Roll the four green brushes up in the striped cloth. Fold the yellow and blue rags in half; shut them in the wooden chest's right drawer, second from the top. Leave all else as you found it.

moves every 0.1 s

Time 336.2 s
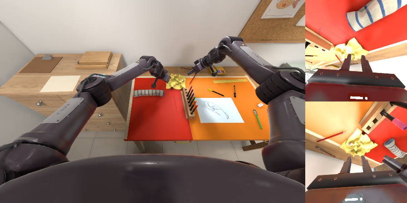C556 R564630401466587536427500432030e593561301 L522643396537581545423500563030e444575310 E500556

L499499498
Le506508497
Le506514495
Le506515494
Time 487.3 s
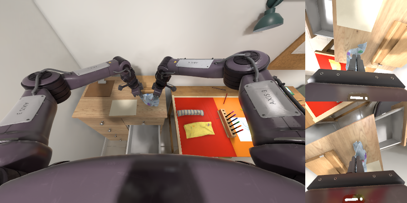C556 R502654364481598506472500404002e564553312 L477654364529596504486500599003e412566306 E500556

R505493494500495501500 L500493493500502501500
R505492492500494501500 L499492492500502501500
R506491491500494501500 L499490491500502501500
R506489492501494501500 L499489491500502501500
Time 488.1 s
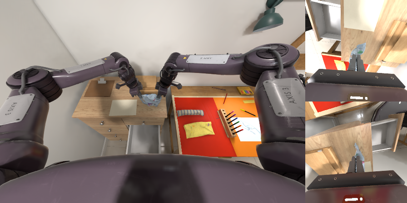C556 R506646358478597503488501401002e573547310 L476646358526596502493500600003e407562305 E500556

R504489492500495501500 L500488492
R504488492500496501500 L500488492500501500500
R504488492500496501500 L500489492500502501500
R503490493500496500500 L500490493
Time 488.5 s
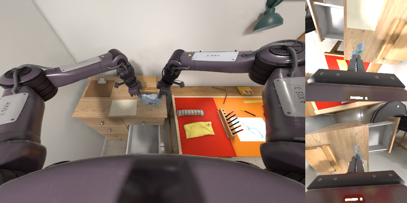C556 R508641355476597502495501400002e577545309 L476641355526597502495499600003e405560304 E500556

R503492494500497500500 L500491495
R501494495 L500493496
R501496497500499500500 L500495496500501500500
R501497498
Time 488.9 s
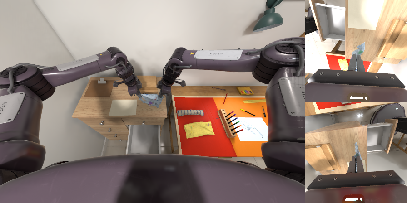C556 R508639354476597501497501400002e579543308 L476639354526597501496500600003e404559303 E500556

hold
hold
hold
hold
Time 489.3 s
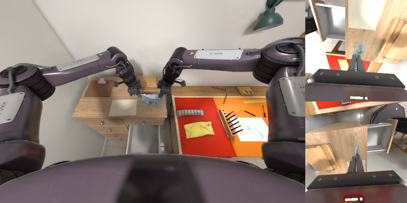C556 R508639354476597501498500400002e579543308 L476639354526597501496500600003e404559303 E500556

hold
hold
R500499495 L500500495
R501499491500499500500 L500500491
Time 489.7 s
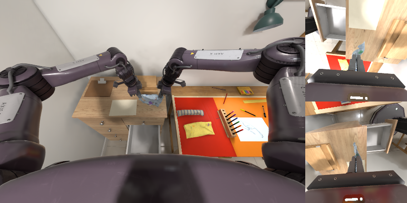C556 R508639353476597501498500400002e579543308 L476639352526597501496500600003e404559303 E500556

R502499487 L500501487
R503499483500499500500 L501502483499501501500
R503500478e506497497 L501503478
R503500476500499499500 L500503476500501502500
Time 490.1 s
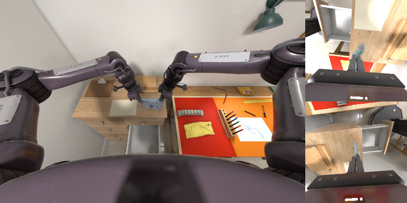C556 R509639345476597501499501400002e583542306 L476640345525597501497500600003e401560301 E500556

R502501475500498499500 L500505476500502502500
R502503476 L500508476
R502506478499499500500 L500510477
R502508479 L500511479e496503497
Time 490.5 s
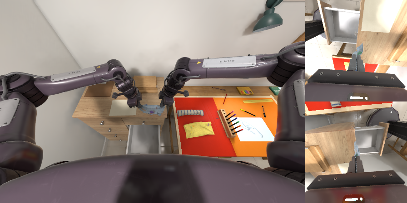C556 R510641336477597500501500400002e587543305 L476644335523597500499500600003e398563299 E500556

R501510481 L501514481
R501512483 L500516484
R501514486 L500518486
R500516489 L500520489
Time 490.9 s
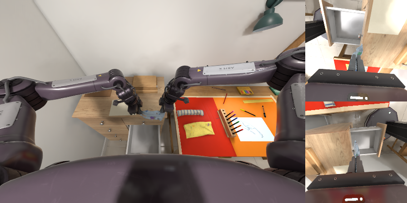C556 R510647329477597500501500400002e589546304 L476652329523597500499500600003e396565298 E500556

R500518493e496508503 L500521491
R500520494 L500522494
R500520497 L500523496
R501520498 L500522498
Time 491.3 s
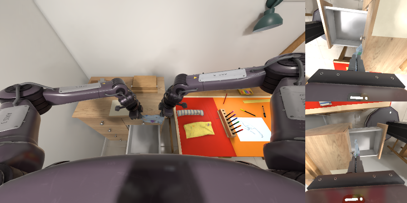C556 R510656327477597499501500400002e587550305 L477662327523597500499501600003e397570297 E500556

R501519500 L500519500
R500518502 L500518501
R500516504 L500515502
R500515506 L500512503
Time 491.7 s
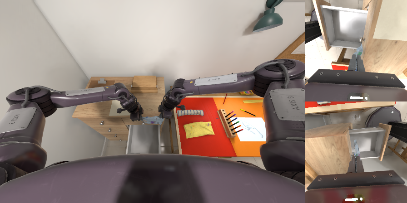C556 R510664329477597499501500400002e585555306 L476670328523597500499500600003e399574297 E500556

R500514508 L500510505
R500513509e490506504 L500509506
R501512510e490506504 L500507507
R501510511e490506504 L500506508
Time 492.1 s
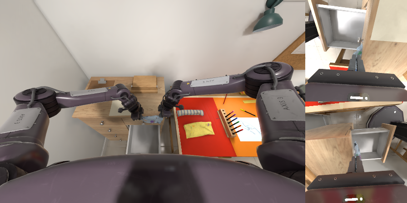C556 R510670334477597499501499400002e582558308 L476674331523597500499501600003e401576298 E500556

R500508512 L500505508
R500507512 L500504509
R500507512 L500503509
R501506513 L500501510
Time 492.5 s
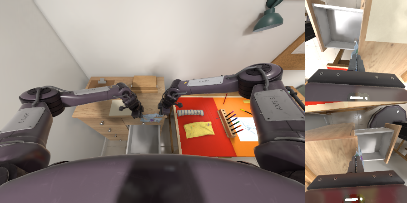C556 R510674340477597499501499400002e578561309 L476676336523597500499501600003e403577299 E500556

R500505513 L500501510
R500505513 L500501510
R500505513501500500500 L500501511e511497507
R501504513 L500501512501500501500
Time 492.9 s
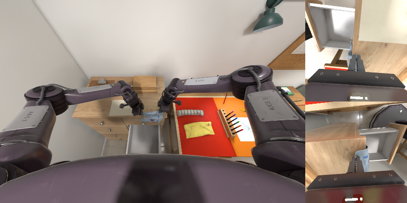C556 R510677346477597500501500400002e575563310 L476677341523597500499500600003e406576301 E500556

R501503514 L500501511
R500503514501500500500 L500501511501500500500
R500502514502500500500 L500500512502500500500
R500501514502500499500 L500500513502500500500
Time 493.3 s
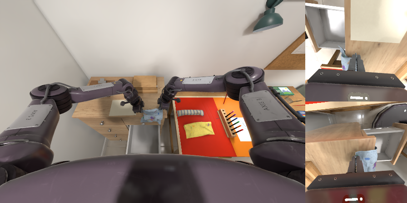C556 R510678353477597501501502400002e571565310 L476678347523597502499498600003e409576302 E500556

R501500515502500499500 L500500513502500500500
R501500515502500500500 L500500513502500500500
R500500514502500500500 L500500513502500500500
R501500515503500500500 L500500513503500500500
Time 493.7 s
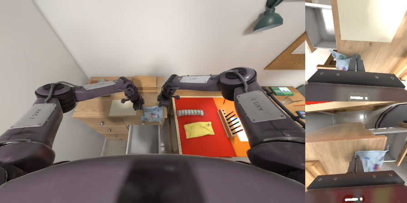C556 R510679360477597504501504400002e567566311 L476678353523597504499496600003e412576303 E500556

R501500515503500500500 L500500513
R501500514503500500500 L500500513502500500500
R501500513503500500500 L500500513503500500500
R500500513503500500500 L500500513503500500500
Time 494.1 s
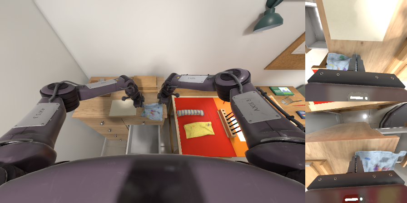C556 R510679367477597508501508400002e564567311 L476679360523597508499492600003e415577304 E500556

R500500513503500500500 L499501512503500501500
R500500512503500500500 L499500512503500501500
R500500512503500500500 L500500513503500500500
R501500512503500500500 L500500513503500500500
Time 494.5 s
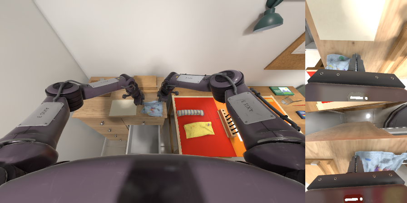C556 R510679373477597512501513401002e561569311 L476679366523597512499488599003e418577305 E500556

R501500510503500500500 L500500510503500500500
R501500508 L500500508503500500500
R501499506502500500500 L500500505
R500499504 L500499503
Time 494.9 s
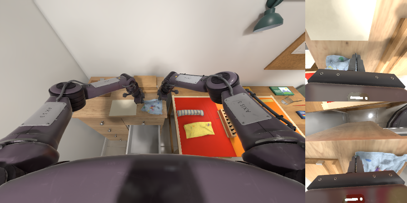C556 R510680377477596515501515401002e558571311 L476680370523596515499485599003e421577306 E500556

L500499501501500500500
hold
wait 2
R501498498500500500528 L500499498500500500527
hold
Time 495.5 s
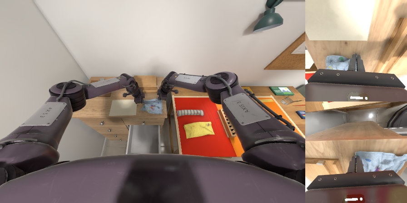C556 R510680378477596515501515401002e557571311 L476680370523596515499485599003e421578306 E500556

hold
hold
hold
hold
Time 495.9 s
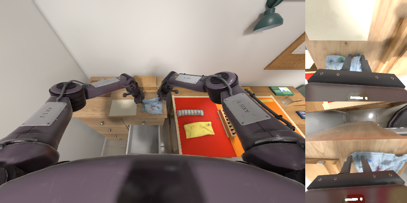C556 R510680378477596515501515401030e557571311 L476680370523596515499485599030e421578306 E500556

hold
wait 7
R501495498 L499495499
R502491498e498493502 L498490499
R502486497500500499500 L498486498
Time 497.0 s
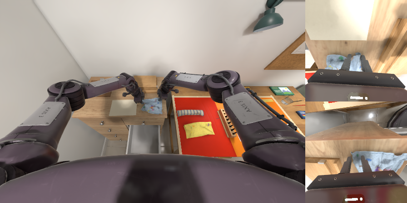C556 R510678378477596515501516401030e558569311 L476678370523596515499485599030e420577306 E500556

R503484495 L498483497499501501500
R503484492499501499500 L497484496498501501500
R504486489497501500500 L498487495498500501500
R504489485496500500500 L497489493497500501500
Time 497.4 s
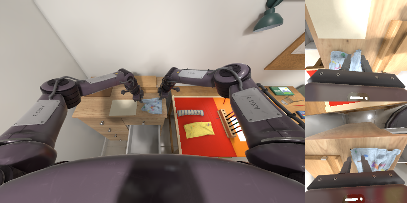C556 R511672375478597513500513401030e562563312 L475672369522597513500487599030e417573306 E500556

R504490482495500499500 L497490491495500501500
R503491481495500499500 L497490491495500500500
R503491482496500499500 L498490491495500500500e505493503
R503493485496500499500 L498492492496500501500e506494503
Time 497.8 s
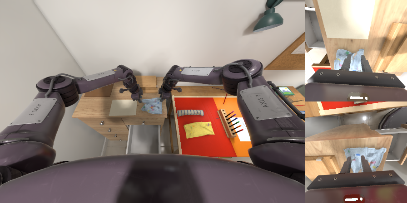C556 R513668368479598506500507400030e567559312 L473668366521598506500494600030e417570307 E500556

R502494489497500500500 L499495494497500501500e507496503
hold
hold
hold
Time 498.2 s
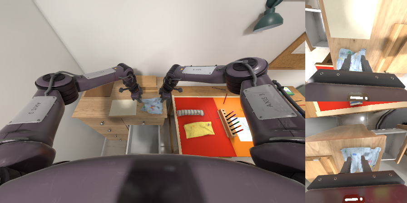C556 R513666365479598504500504400030e568558312 L473666365520598503500497600030e417569307 E500556

hold
hold
hold
R500502496499500500496 L501502498500498500531
R499506493 L503505497499496501500
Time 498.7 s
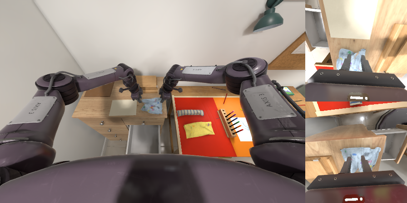C556 R513667365479598503500503400030e568558312 L473667365520598503498497600030e417569307 E500556

R498510491498499499500 L505509497498494502500
R498511490498499499500 L506511497498493502500
R497512491498500499500 L505511496499494501500
R498511493 L503510496499495501500
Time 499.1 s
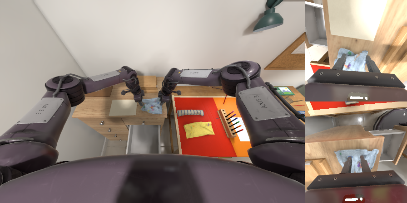C556 R512672361481598500501500400026e565561312 L475672364518598502489500599061e421572308 E500556

R498509495 L502509498
R499509497 L502508499
R499509498 L501508498
R499508499 L501508498
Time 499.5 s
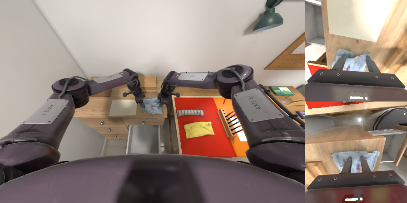C556 R511677361481598500501500400026e564565312 L476676364517598502487500599061e424575308 E500556

R499508498 L501508498
R500508498 L501507498
R500507498 L501505498
R500504498 L501503498
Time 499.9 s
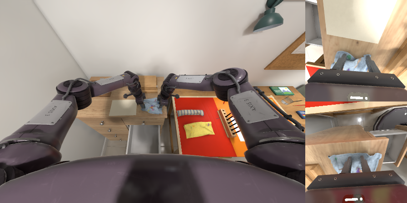C556 R511680360481598500501500400026e562567311 L477680364517598502487500599061e426577308 E500556

R500501499 L500502498
R500500499
hold
hold
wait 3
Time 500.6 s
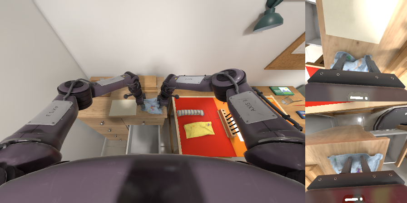C556 R511681361481598500501500400026e561568311 L477680364517598502487500599061e427577307 E500556

L499498498
hold
hold
hold
L500500499
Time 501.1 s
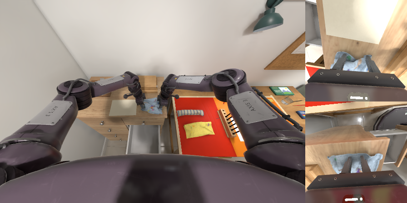C556 R511681361481598500501500400026e562568311 L477680364517598502487500599061e426577307 E500556

R501500498 L500501499
R500501498 L500502498
R500501499 L500502497
R500500499 L500501498
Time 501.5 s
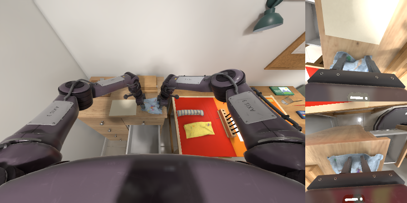C556 R511682361481598500501500400026e561568311 L477681364517598502487500599061e427578307 E500556

R501501498 L500501498
hold
hold
R500502498500500500493 L500501498500500500505
L500502497
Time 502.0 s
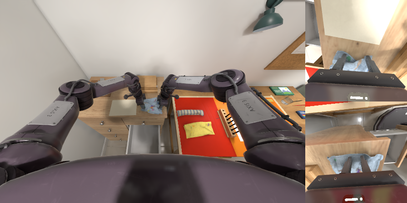C556 R511682361481598500501500400026e561568311 L477682364517598503487500599061e427578308 E500556

R501502498500500500492 L500502495500500500509
L500502495
L500502495499500500514
R501502498500500500492 L500503495
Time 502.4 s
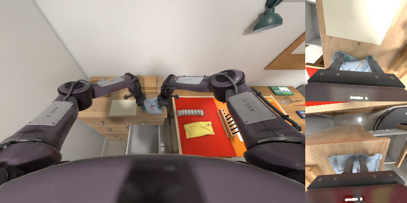C556 R511682361481598500501500400018e561569312 L477682364517598503487500599075e427578308 E500556

L500503495500500500504
R501502499500500500496 L500502494
L500503495499500500505
R501501498500500499497 L500503495
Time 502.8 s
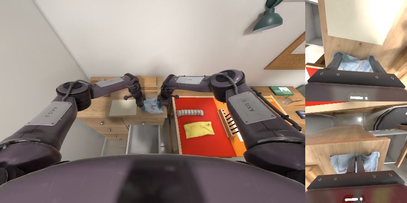C556 R511682361481598500501500400005e561569312 L477682363517598503487499599083e425578308 E500556

L500502495500500500505
R500502499 L500503494
L500502495499500500504
L500502495
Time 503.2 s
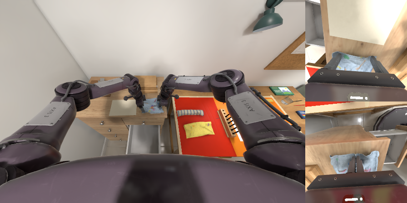C556 R511682361481598500501500400002e561569312 L477682361517598503487500599092e424578307 E500556

L500503495500500500505
L500503494
hold
hold
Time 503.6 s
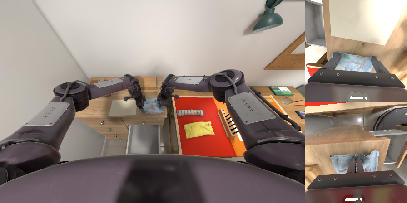C556 R511682361481598500501500400002e561569312 L477682360518598503487499599097e423578307 E500556

L500502497
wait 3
L500499498
L500497497
L500494498
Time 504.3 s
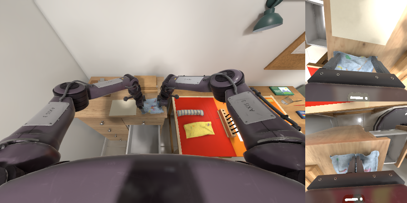C556 R511682361481598500501500400002e561569312 L477681360517598503487500599097e423578307 E500556

L499491499
L499489499499501500500
L499489498499502500492
L500489498500503500500
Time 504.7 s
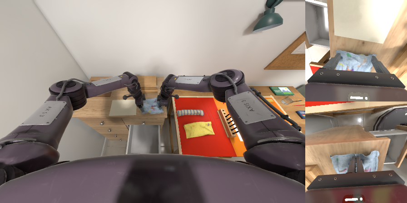C556 R511682361481598500501500400002e561569312 L477677360518598502489500599097e421576307 E500556

L499490498500504500500
L499492498500503499500
L499494498500502499492
L499496499
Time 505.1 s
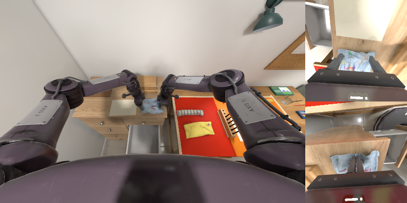C556 R511682361481598500501500400002e561569312 L476674359518598501493501600081e419574307 E500556

L500498499500501500492
hold
L500500499500500500492
hold
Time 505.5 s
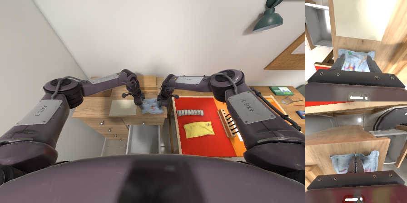C556 R511682361481598500501500400002e561568312 L476673359519598501494501600065e419574307 E500556

L500499499500500500492
hold
L501499499500500500492
hold
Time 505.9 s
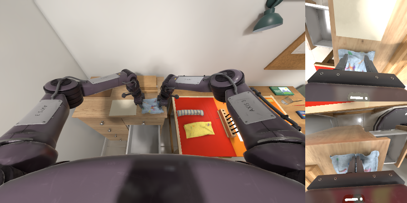C556 R511682361481598500501500400002e561568312 L476673359519598500494501600049e419574307 E500556

L500500498500500500492
hold
L500499499501500500492
hold
